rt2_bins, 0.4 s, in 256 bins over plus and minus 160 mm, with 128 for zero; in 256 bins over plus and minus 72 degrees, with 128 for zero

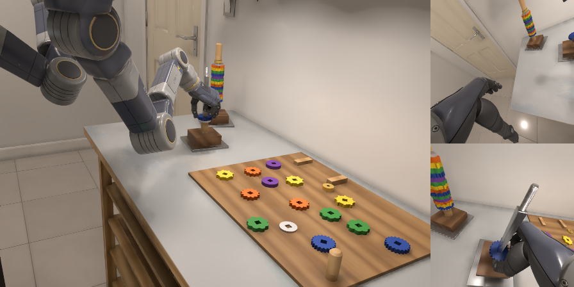R 640 -205 105, 31 21 -93, 53 -85 -1, 30, tips 14 16 124, 15 76 125, 6 45 63, -10 42 56, -22 41 51. L 489 163 240, 0 0 -100, -100 0 0, 96, tips 15 12 123, 21 -106 124, 4 -106 125, -13 -107 122, -28 -104 102. Base. Camera -504 -727 501, 86 36 -37, 40 -91 5

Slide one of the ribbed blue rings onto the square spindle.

0 128 128 127 128 128 128 159 128 124 128 128 132 128 128 127 132 128 128 131 128 128 130 128 128 128 128 128 128 0 128 128 128 128 128 128 128 128 128 128 128 128 128 128 128 128 128 128
